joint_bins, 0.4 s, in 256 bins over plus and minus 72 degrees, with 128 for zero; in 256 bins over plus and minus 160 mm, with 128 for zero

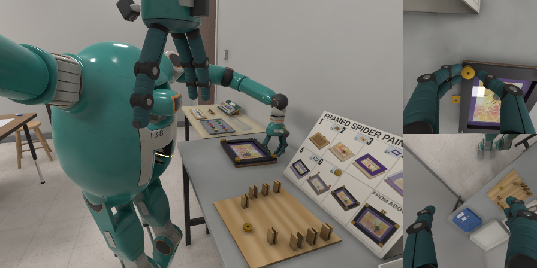R joints 95 80 -47 107 115 -115 -33, 370 -286 1195, 0 0 -100, 0 100 0, 126, tips 0 -75 146, 12 74 147, -12 74 147. L joints 46 74 -52 91 -99 75 -115, 439 418 810, 1 -2 -100, -78 -63 1, 28, tips 0 23 145, 12 -22 147, -12 -22 146. Torso joints 485. Base. Camera 529 -545 1264, -39 84 -37, 91 42 -1

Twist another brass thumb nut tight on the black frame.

128 128 128 128 128 128 128 255 128 128 128 128 128 128 128 128 128 125 126 132 127 126 130 216 56 128 128 128 128 128 128 128 128 128 128 128 128 128
